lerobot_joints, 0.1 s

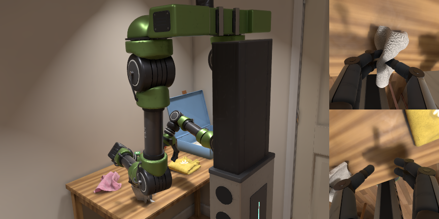R joints 12 -3 107 40 -96 105, 456 -228 133, 0 0 -100, -34 -94 0, 40, tips 0 -29 145, 12 28 146, -12 28 147. L joints -17 -2 95 49 -78 104, 440 1 89, 0 -20 -98, 3 -98 20, 0, tips 0 6 141, 12 -8 144, -12 -8 144. Torso joints 745. Base. Camera -572 842 782, 68 -70 -24, -73 -69 -5
{"right_j1.pos": 11.8, "right_j2.pos": -3.2, "right_j3.pos": 107.4, "right_j4.pos": 39.8, "right_j5.pos": -95.5, "right_j6.pos": 105.3, "right_grip.pos": 32, "right_thumb_x.pos": 0.0, "right_thumb_y.pos": -29.1, "right_thumb_z.pos": 145.4, "right_index_x.pos": 11.5, "right_index_y.pos": 28.4, "right_index_z.pos": 146.4, "right_middle_x.pos": -11.5, "right_middle_y.pos": 28.0, "right_middle_z.pos": 146.6, "left_j1.pos": -16.6, "left_j2.pos": -1.5, "left_j3.pos": 95.0, "left_j4.pos": 49.4, "left_j5.pos": -78.2, "left_j6.pos": 104.5, "left_grip.pos": 0, "left_thumb_x.pos": 0.0, "left_thumb_y.pos": 6.5, "left_thumb_z.pos": 141.2, "left_index_x.pos": 11.5, "left_index_y.pos": -8.1, "left_index_z.pos": 144.1, "left_middle_x.pos": -11.5, "left_middle_y.pos": -7.9, "left_middle_z.pos": 143.8, "t1.pos": 744.7, "forward.pos": 0.0, "left.pos": 0.0, "turn_left.pos": 0.0}

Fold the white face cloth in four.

{"right_j1.pos": 11.8, "right_j2.pos": -3.2, "right_j3.pos": 107.4, "right_j4.pos": 39.8, "right_j5.pos": -95.5, "right_j6.pos": 105.3, "right_grip.pos": 32, "right_thumb_x.pos": 0.0, "right_thumb_y.pos": -28.4, "right_thumb_z.pos": 144.9, "right_index_x.pos": 11.5, "right_index_y.pos": 28.6, "right_index_z.pos": 146.3, "right_middle_x.pos": -11.5, "right_middle_y.pos": 28.6, "right_middle_z.pos": 146.3, "left_j1.pos": -11.7, "left_j2.pos": -2.4, "left_j3.pos": 91.9, "left_j4.pos": 54.9, "left_j5.pos": -79.4, "left_j6.pos": 97.4, "left_grip.pos": 0, "left_thumb_x.pos": 0.0, "left_thumb_y.pos": -17.0, "left_thumb_z.pos": 126.3, "left_index_x.pos": 11.5, "left_index_y.pos": 12.7, "left_index_z.pos": 133.1, "left_middle_x.pos": -11.5, "left_middle_y.pos": 11.9, "left_middle_z.pos": 133.0, "t1.pos": 744.7, "forward.pos": 0.1, "left.pos": 0.0, "turn_left.pos": 0.0}
